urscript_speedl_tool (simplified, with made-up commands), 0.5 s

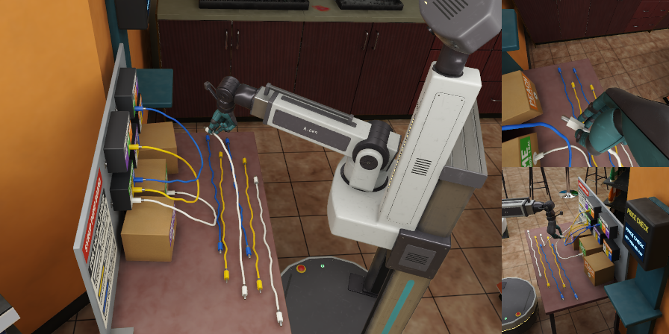R -78 1037 1358, -52 84 -17, 56 48 68, 10, tips 16 35 122, 24 61 123, 7 58 123, -8 29 64, -17 31 56. Base. Camera 2095, 4 66 75, 100 -6 0

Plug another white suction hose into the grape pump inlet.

speedl(in_tool([0.053, -0.150, 0.052, 0.28, -0.28, -0.57]), a=5)
rq_move(255)
set_thumb([0.000, 0.000, 0.000])
set_index([0.000, 0.000, 0.000])
set_middle([0.000, 0.000, 0.000])
set_ring([0.000, 0.000, 0.000])
set_little([0.000, 0.000, 0.000])
set_base([0.000, 0.000, 0.000])
